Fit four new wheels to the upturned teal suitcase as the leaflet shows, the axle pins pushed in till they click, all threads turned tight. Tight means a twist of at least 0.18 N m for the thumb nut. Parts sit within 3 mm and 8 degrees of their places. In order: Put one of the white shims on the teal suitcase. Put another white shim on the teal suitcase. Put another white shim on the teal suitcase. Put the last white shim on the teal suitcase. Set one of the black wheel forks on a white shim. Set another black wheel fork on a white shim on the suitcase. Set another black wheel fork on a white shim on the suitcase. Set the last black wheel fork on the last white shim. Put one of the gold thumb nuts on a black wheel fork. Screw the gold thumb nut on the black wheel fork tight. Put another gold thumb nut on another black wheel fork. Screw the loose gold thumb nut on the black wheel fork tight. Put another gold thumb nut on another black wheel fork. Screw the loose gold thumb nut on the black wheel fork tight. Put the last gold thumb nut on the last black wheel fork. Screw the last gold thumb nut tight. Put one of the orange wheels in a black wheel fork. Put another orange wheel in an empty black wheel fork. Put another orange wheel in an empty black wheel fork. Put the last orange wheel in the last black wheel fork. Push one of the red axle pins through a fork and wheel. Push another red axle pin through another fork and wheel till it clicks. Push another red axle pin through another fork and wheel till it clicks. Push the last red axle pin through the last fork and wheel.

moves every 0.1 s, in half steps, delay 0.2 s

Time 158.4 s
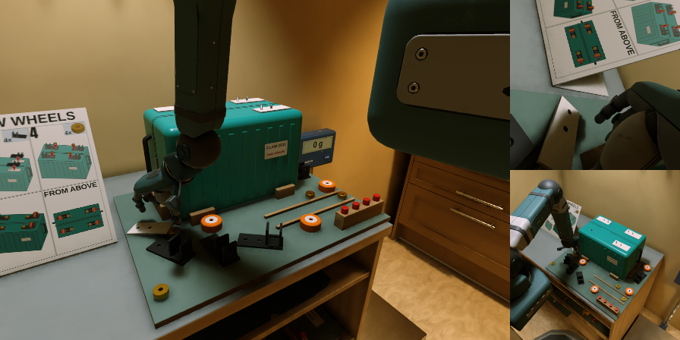C524 R446587384497596527406488533054t515500624i515594625m506544574e494454352

R490502501
R488500502
R488500502
R492506501
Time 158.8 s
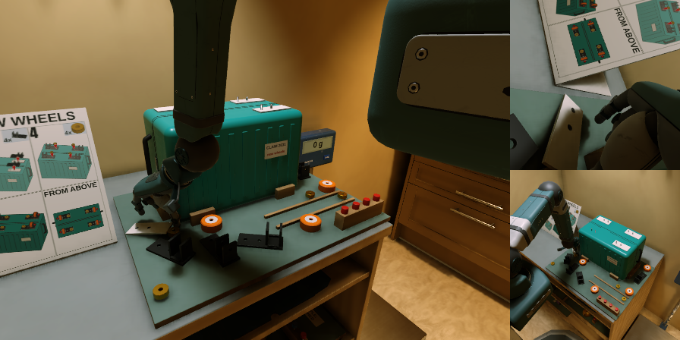C524 R445588385497596527406488533054t515500624i515594625m506544574e493455352

R496512499
R494510502500498500500
R489504504
R485502505
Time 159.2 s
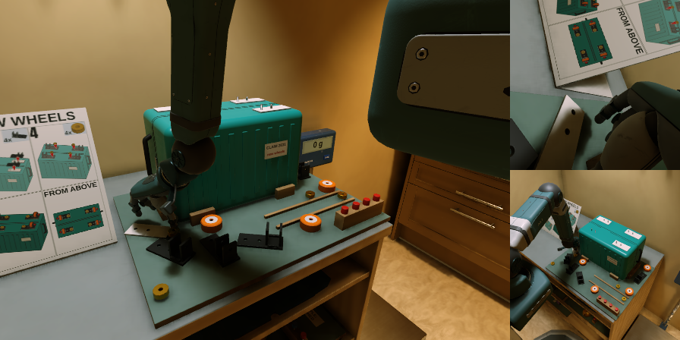C524 R443590385497596527406488532055t515499624i515594625m506544574e493457351

R482502504t501503500
hold
Rt502506501
hold
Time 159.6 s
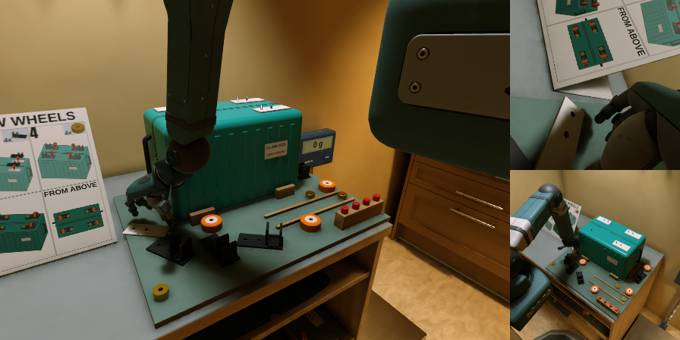C524 R441590386497596527406489532057t514497624i515594625m506544574e493458351

Rt502505501
hold
R506500500499500498500t503505501
R513500500497500497500t503506501
R510502499497502497500
R506504498
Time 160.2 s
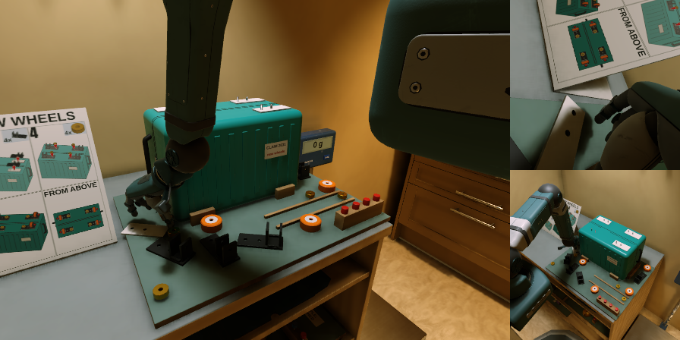C524 R442590385498597526406490532053t515501624i515594625m506544574e493457351

R500504500500500500500t501500500
R494504500
R492504501t501499500
R490504501t501499500
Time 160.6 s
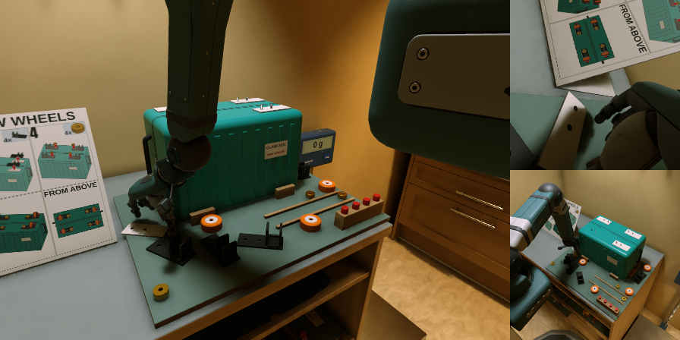C524 R443590385500597525406491532051t516503625i515594625m506544574e493457351

R488502502501498502500
R488502502
hold
Rt502503501
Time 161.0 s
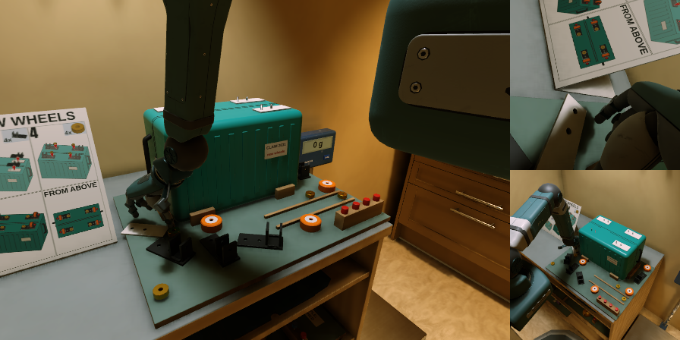C524 R441590386500597525406491532055t515498624i515594625m506544574e493458351

Rt502504501
hold
Rt501503501i500498500
R498498501t501509501i500492501m500500499
R498494501t501508501m500500498
R498486501t501508501m500500497
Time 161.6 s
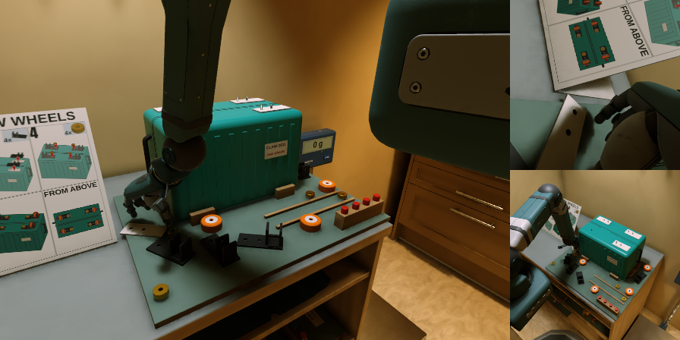C524 R440590386500597525405491532054t515499625i515591625m506544574e493457351

R500480500498502501500t500505500i500496500m500500497
R499484498491510503500t500497499i500505499m500500502
R498492494484518508500
R497498492480524509500
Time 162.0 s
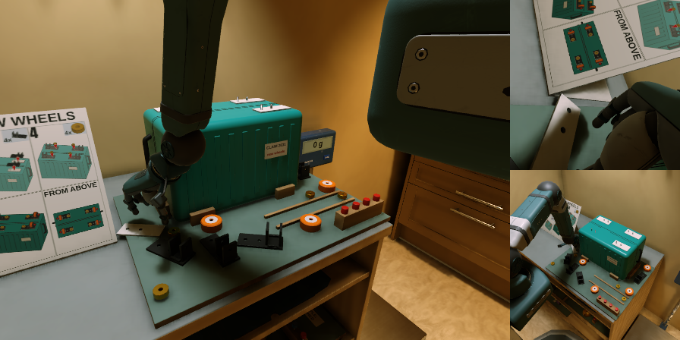C524 R440587385499597523407491535043t515507625i515586626m506544572e493454351

R499500492478524510500m500500501
R499500492477526508500
R499500492477526508500
R500500494480526509500
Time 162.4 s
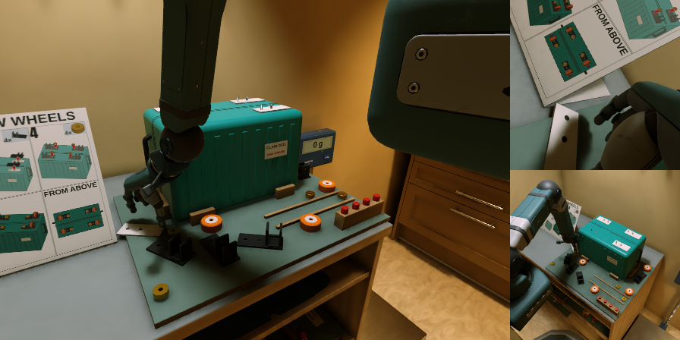C524 R440587383496600508415492552050t515502624i515591625m506544574e493454351

R500500494480524509500
R499500492479526507500
R499502492481524506500
R501502496489514504500
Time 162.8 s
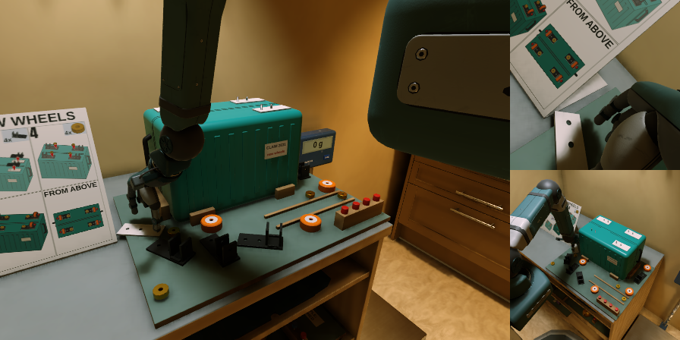C524 R439587381490599494426497568050t515502624i515591625m506544574e493453351

R499500498496506501500
hold
hold
R497504499503492497500
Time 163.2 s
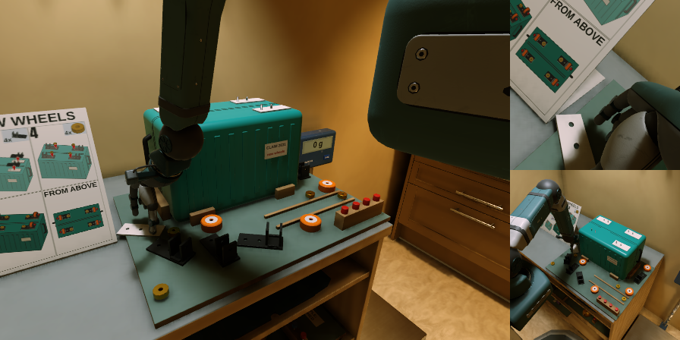C524 R439587380488599489431500573050t515502624i515591625m506544574e493453351

R495510497506488494500
R495514497505490496500
R497514499
R500512500
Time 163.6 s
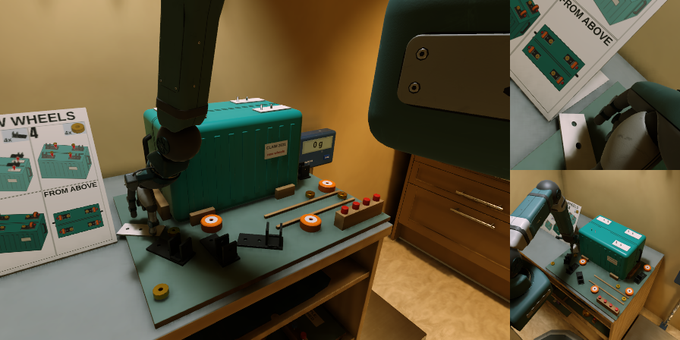C524 R438589380491599491427499569050t515502624i515591625m506544574e492455350

R500510500501498497500
R500506500504490494500
R500502500509482490500
R501500502513478489500
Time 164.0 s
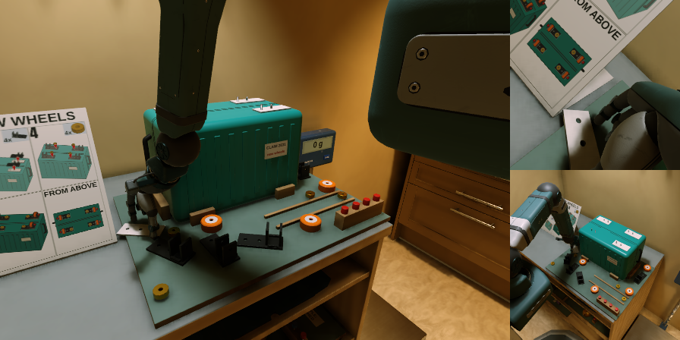C524 R438591380493599493425500566050t515502624i515591625m506544574e492457350

R501500502514476491500
R500500500514476491500
R499500498514476491500
R499500498514476491500
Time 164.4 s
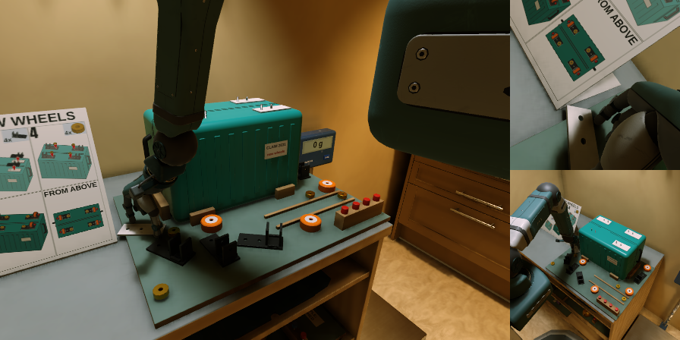C524 R439591380501600502415499553050t516502624i515591625m506544574e492457350

R499500498515476493500
R499500498515476493500
R499500498515478495500
R497500497517478494500
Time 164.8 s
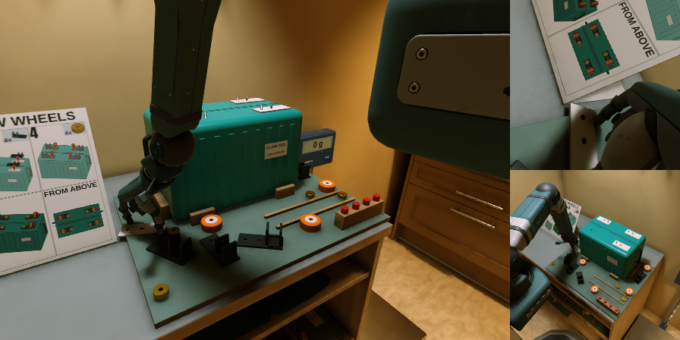C524 R439591380505599514407500537050t516502624i515591625m506544574e491457349

R497500497517476494500
R497502499517476494500
R499502498520476495500
R499502498520476497500
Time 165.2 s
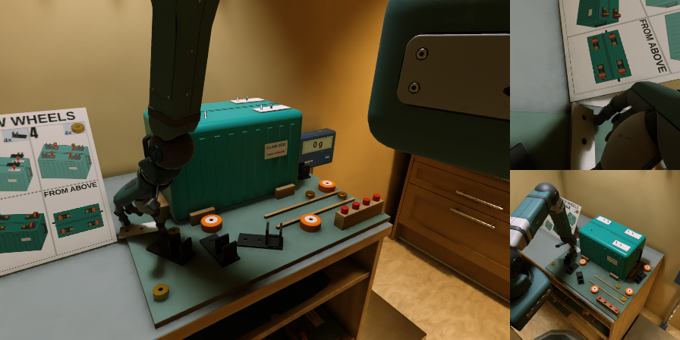C524 R438591381505596527402500521051t516502624i515591625m506544574e491457348

R497502499520476497500t498501500
R497504499523476499500t497501500
R499504498523478499500
R499502498515486499500t499501500
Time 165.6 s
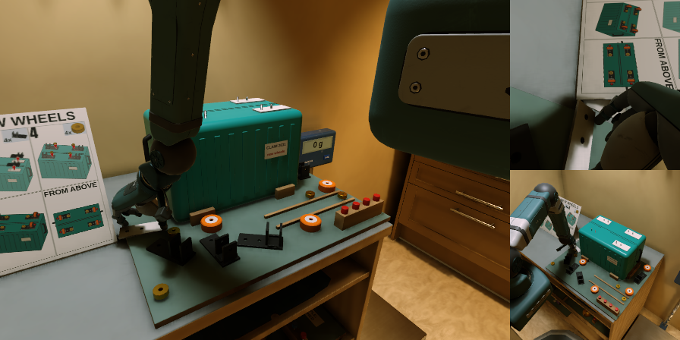C524 R438591381501591542400500504051t515502624i515591625m506544574e490458347

R499502498
hold
Ri501500501
Rt501501501
R500496500
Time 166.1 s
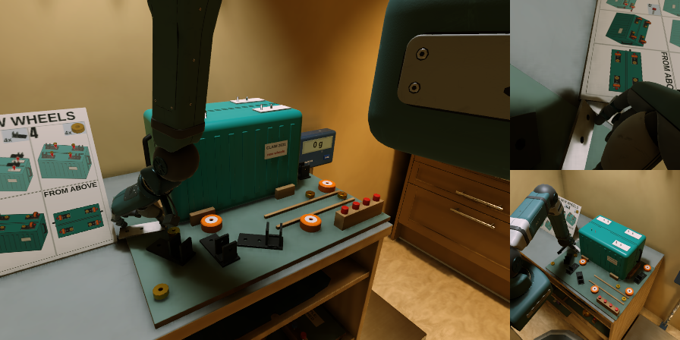C524 R438591381499588548400500497051t514502624i515591626m506544574e490459347

R500492500498502501500
R499490503490508497500t501505500i500498500m500500499
R498490507483514493500t501513500i500489500m500500497
R499492509478518491500t501523498i501478499
R498494507478518491500t500495499i500503499m500500501
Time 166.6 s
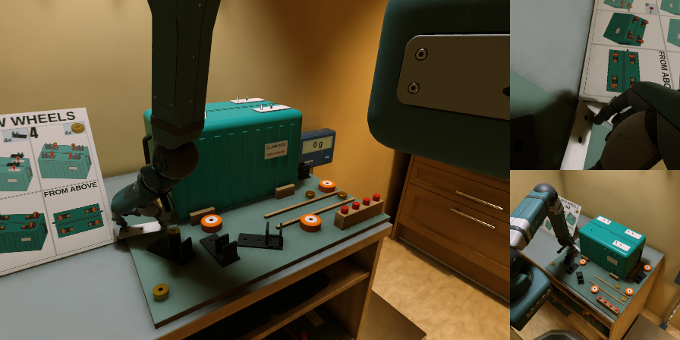C524 R438589381502590544400501501047t515505625i516590626m506544574e490456347

R498494507478518491500
R498494507480520490500
R498494507480520490500t500493500
R498494507482520489500
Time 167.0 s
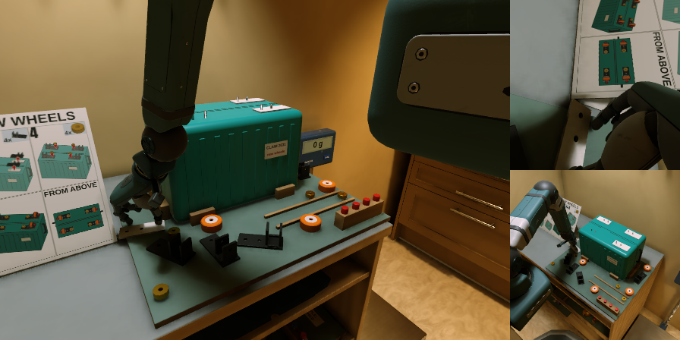C524 R438589382513595528401510514045t515506624i515588625m506544574e491454348

R499502504487512494500
R503510501
R503510495
R503504490
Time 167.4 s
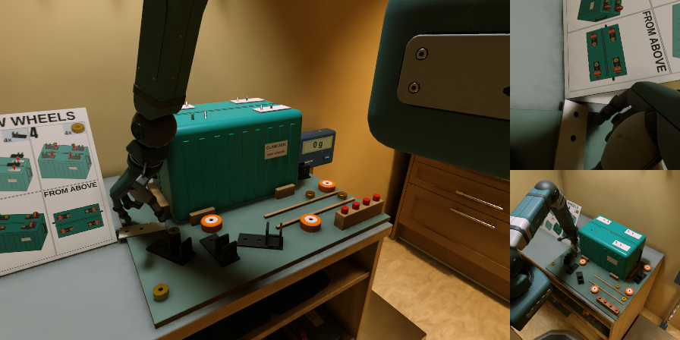C524 R438588383521597515404517523050t515502624i515591625m506544574e491455349

R502500487500498500500
R501500485500496500500
R501500483
R501500483500498500500i500500501
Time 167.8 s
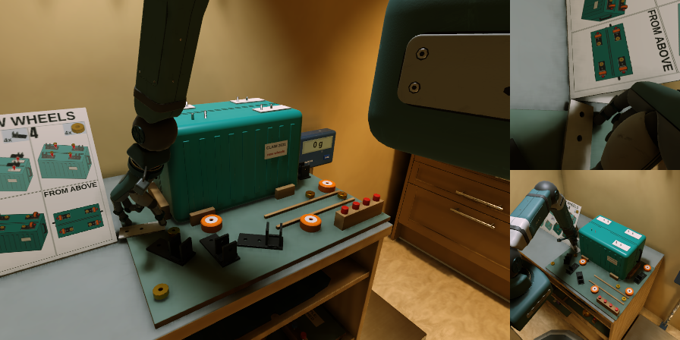C524 R438589381521597516404517522051t515502624i515591625m506544574e491455348

R501500485500498500500
R502502487
R501502491500498500500
hold
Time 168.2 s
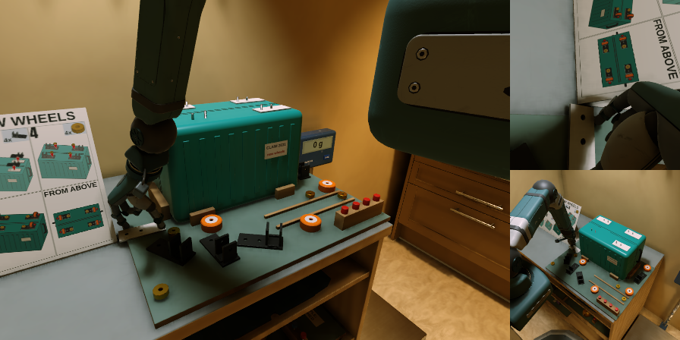C524 R439589378520597516404517521051t515502624i515592626m506544574e490454346

R502502499
hold
R502500499499500498500t500502499i501497498
R499498503t501507494i501490488
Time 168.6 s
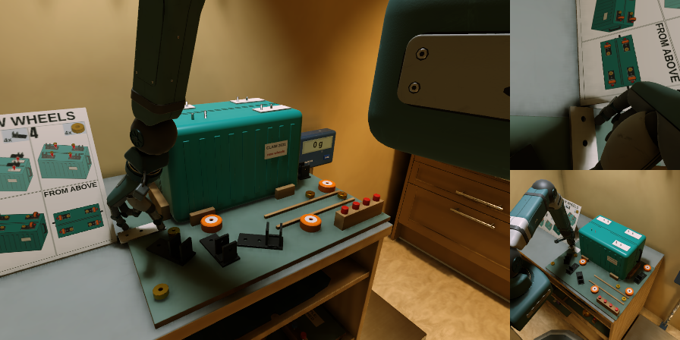C524 R439589377520597517403516520051t515502624i514592626m506544574e490454346

R497494505t501511486i501489485
R497488505t501511491i500494496
R499482503500502500500t500513496i501490500m500500498
R499486503496514508500t499501494i500499495m500499500
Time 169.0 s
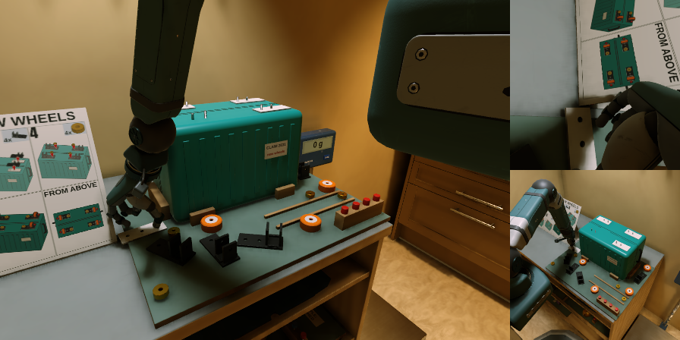C524 R438588377521597516404517520034t516513614i516581614m506544574e490453346

R499492504492526513500t499505495i500494496m500500499
R499496504489532516500t500512494i501489496m500500497
R499496504489534516500t500498500i500501500m500500501
R501496504489534518500t501503500i501497497m500500499
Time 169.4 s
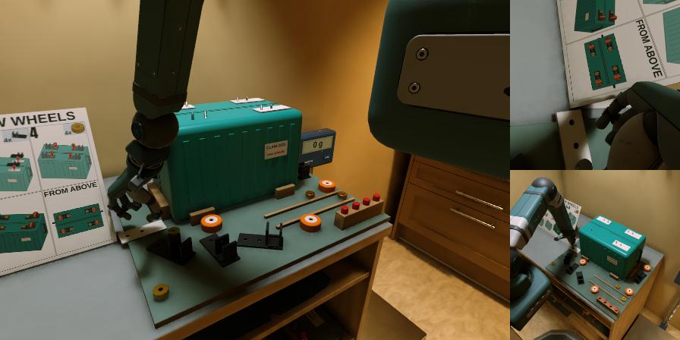C524 R438586378515599508407511534022t516521609i516573612m506544573e491451347

R501498504489532518500t501493498i500507496m500500502
R501498504487532519500t499493499i499507498
R501498504487532519500t499493499m500500502
R503498503487532519500
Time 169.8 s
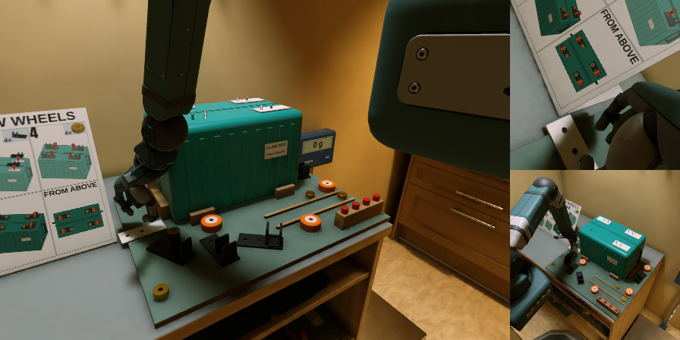C524 R438585378502600497416503555026t516519608i516575608m506544573e492451348

R503498503487530519500i500501500
R501498502486530520500
R501498502486530520500
R503500503486530520500
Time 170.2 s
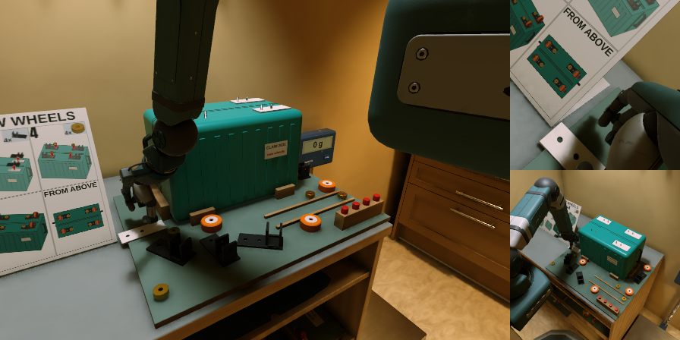C524 R437585378487598489431499572032t515515608i516579609m506544574e492451349

R503498503487528519500
R501498502492516513500
R500500500497506505500
hold
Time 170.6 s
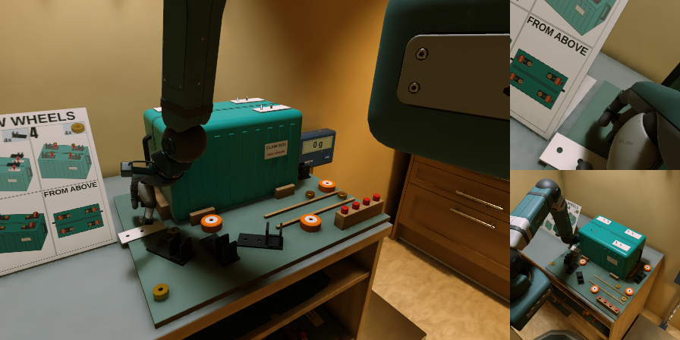C524 R437584379472595483445498584032t515515608i516579609m506544574e493452350

hold
R501520502503496495500
R501538504504492492500
R503542501504492494500
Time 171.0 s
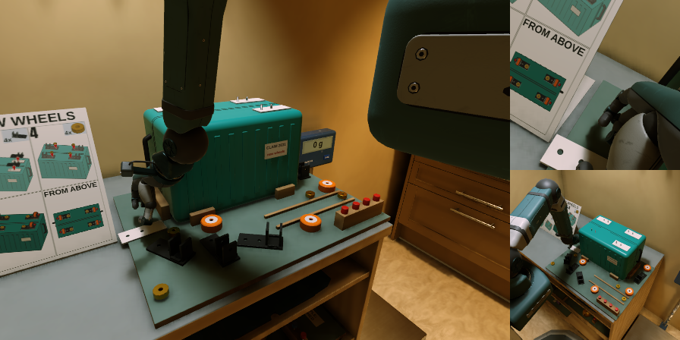C524 R437586379473595484445498583032t515515608i516579609m506544574e493454350

R502534499
R500526500
R501520502
R501512502
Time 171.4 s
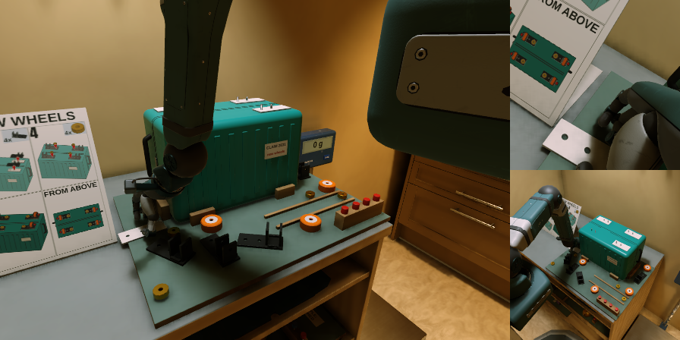C524 R437594379476596485442498581032t515515608i516579609m506544574e492461350

hold
hold
Rt501505499i501495499
hold
hold
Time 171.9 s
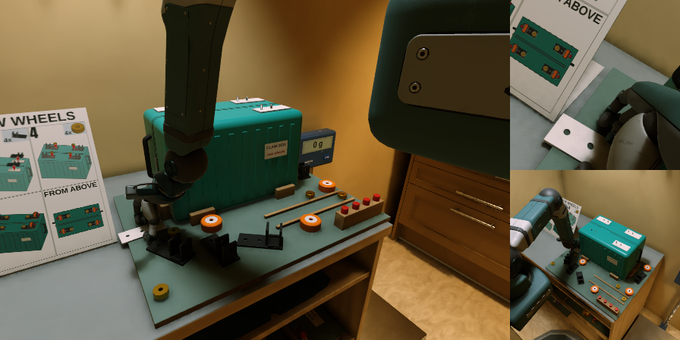C524 R437595379476596485442498581032t516515608i516579609m506544574e492462351

Rt501504499i501495499
Rt500504500i500495500
Rt500503500i500495500
Rt500501500i500498500
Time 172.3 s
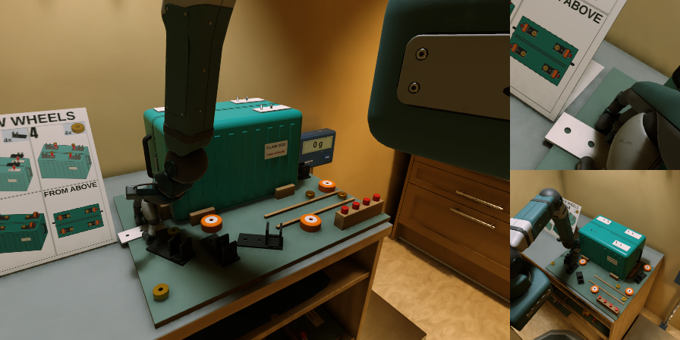C524 R437595379476596485442498581023t517520607i517573608m506544574e492463351

Rt500499499m500500499
Rt500500499i501498499m500500497
Rt500503499i501496499
Rm500500497
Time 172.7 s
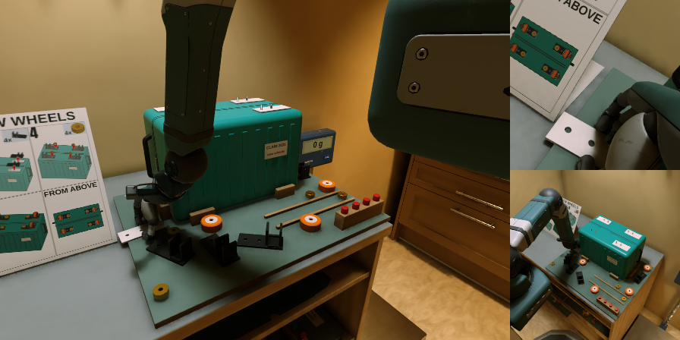C524 R437595379476596485442498581022t517520606i517571608m506544573e492462351

Rm500500497
Rt500502499m500500497
Rm500500497
hold
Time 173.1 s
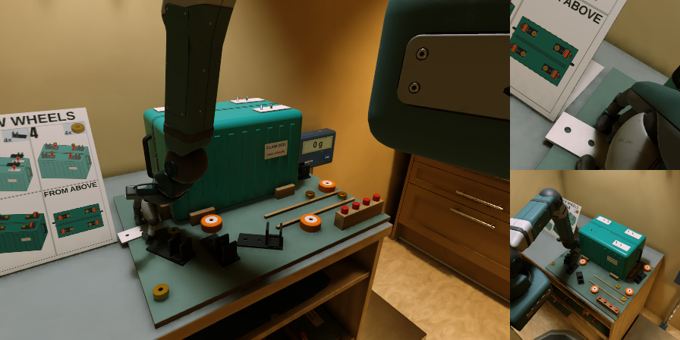C524 R437595379476596485442498581022t517521607i517571608m506544569e492462351

R500500500501498497500
R500502500504492494500
R500502500506488492500
R500502500508486491500
R502502499508486491500
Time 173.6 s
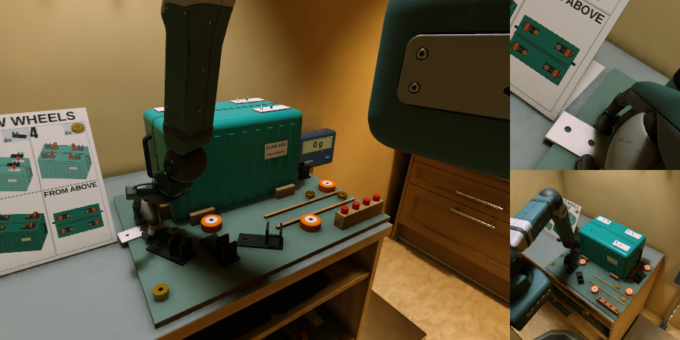C524 R437595379479597486439498579022t517521607i517571608m506544568e492462350

R502502499508486491500
R500498500506488492500
R500492500
R500484500
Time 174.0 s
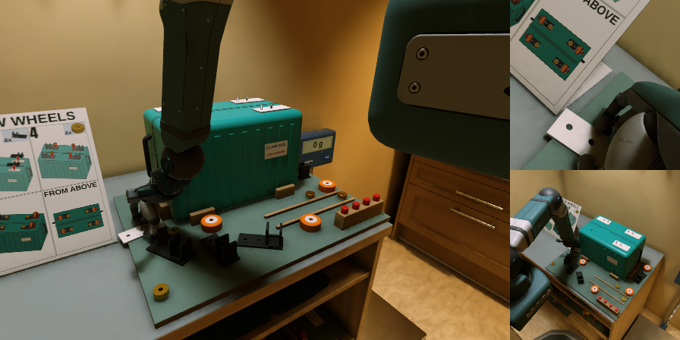C524 R438595379486598489431498572022t518521607i517571608m506544568e492461350

R502480499
R500480500
R500480500
R500484500
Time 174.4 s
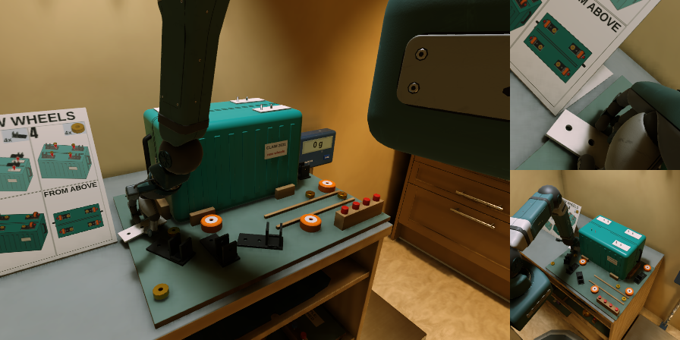C524 R438592379487599490430498571022t517521607i517571608m506544568e492458350

R500490500
R500498500
hold
hold
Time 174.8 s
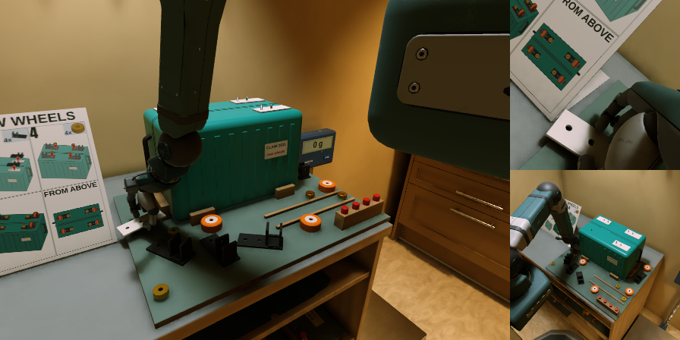C524 R438589379487599490430498571022t517521607i517571608m506544568e492456350

R500488500
R500476500
R501464497500498500500
R501456496501494497500
R499440492503486490500
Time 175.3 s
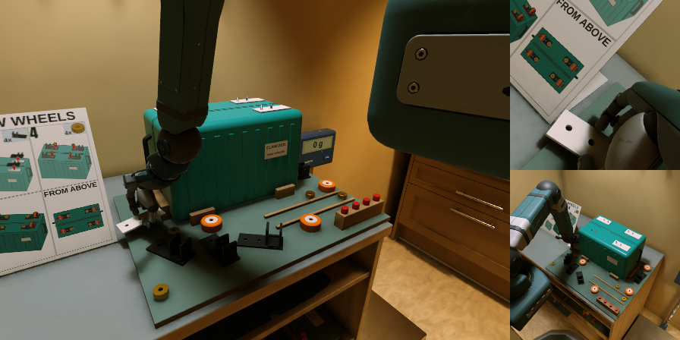C524 R438586379487599490430498571022t517521607i517571608m506544568e493452350

R501428489507478483500
R502420489509468476500
R504418492511460471500
R504420499512454466500
